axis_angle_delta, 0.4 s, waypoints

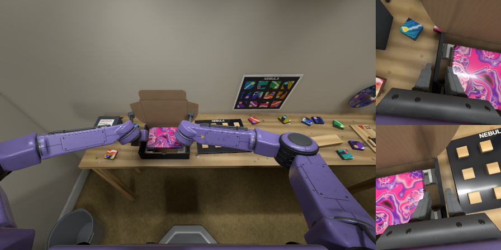R 554 1 71, 50 0 -87, 0 -100 0, 34. L 555 228 70, 49 0 -87, 0 -100 0, 33. Base. Head 0 50. Camera 128 0 679, 64 0 -77, 0 -100 0

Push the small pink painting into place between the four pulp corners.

right position: -0.1 0.0 -0.2; rotation: 0.55 -0.81 0.20 0.1; gripper: 3.5
left position: -0.1 -0.1 -0.2; rotation: -0.37 -0.77 -0.52 0.2; gripper: 3.4
base: 0.0 0.0 0.0
